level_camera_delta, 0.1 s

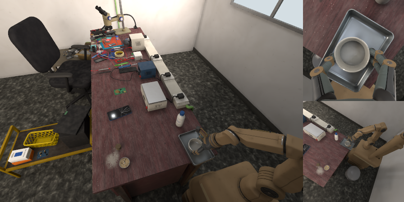R 240 684 318, -32 92 25, 61 0 79, 71, tips 0 -47 122, 10 40 123, -10 38 123. Camera 715, 1 74 67, 100 -1 0

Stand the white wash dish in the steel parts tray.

R500500500500500500511t500495500i500507500m500509500
